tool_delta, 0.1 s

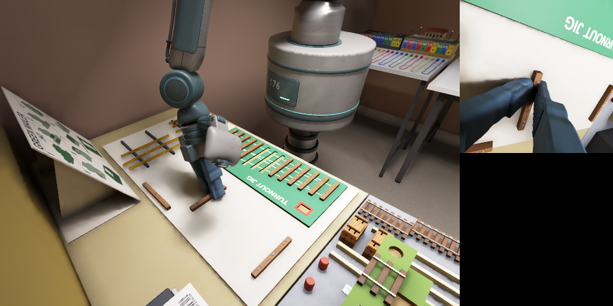R -40 427 412, 25 92 -32, 63 -40 -67, 8. Base. Camera 1126, -1 60 80, 100 2 0

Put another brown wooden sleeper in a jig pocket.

R500508482500500500498 B500500500
